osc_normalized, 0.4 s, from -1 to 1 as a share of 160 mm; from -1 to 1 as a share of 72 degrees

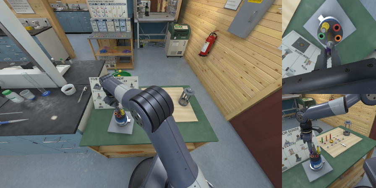R 233 552 219, 1 -1 -100, -100 -3 -1, 13. Base. Head 33 49. Camera 6 198 774, 56 36 -75, 54 -84 0

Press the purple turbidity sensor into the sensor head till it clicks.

[0.001, 0.000, -0.059, 0.000, 0.000, 0.000, 1.00, 0.000, 0.000, 0.000, 0.000, 0.000]
